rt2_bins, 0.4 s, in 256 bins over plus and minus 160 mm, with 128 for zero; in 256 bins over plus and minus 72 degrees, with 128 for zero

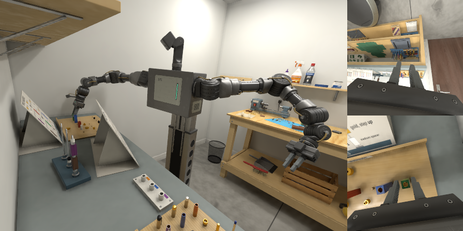R 390 -738 918, 37 -7 -93, -20 -98 0, 32. L 94 702 975, 59 -32 -74, 54 84 7, 22. Base. Camera 917 616 1341, -79 -55 -28, -59 80 9

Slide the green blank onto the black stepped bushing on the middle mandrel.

0 128 128 129 128 128 128 225 128 128 128 128 128 128 203 128 128 128
